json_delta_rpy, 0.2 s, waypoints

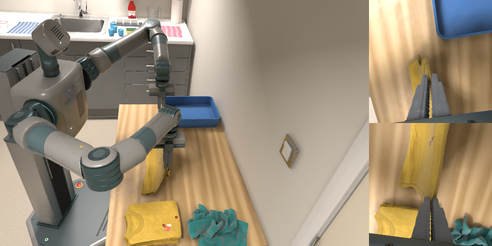R 574 -120 953, 1 0 -100, 96 28 1, 3. L 464 249 953, 0 0 -100, 96 28 0, 6. Base. Camera 704 -914 1798, -7 79 -61, 98 16 8

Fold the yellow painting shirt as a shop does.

{"right": {"position": {"x": -1.0, "y": -0.3, "z": 27.6}, "rotation": {"roll": -0.1, "pitch": 0.3, "yaw": 0.0}, "grip": 0.00}, "left": {"position": {"x": -1.1, "y": -0.3, "z": 27.7}, "rotation": {"roll": 0.0, "pitch": 0.2, "yaw": 0.0}, "grip": 0.03}}
